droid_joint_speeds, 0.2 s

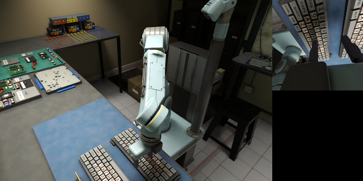R joints -15 13 29 109 -27 71 -62, 379 264 954, 0 0 -100, 100 0 0, 55. Torso joints 375. Camera 672 555 1508, -52 -65 -56, -78 62 1

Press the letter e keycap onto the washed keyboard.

[0.13, -0.21, -0.01, -0.19, -0.02, 0.45, -0.37, 0.00, 0.000]
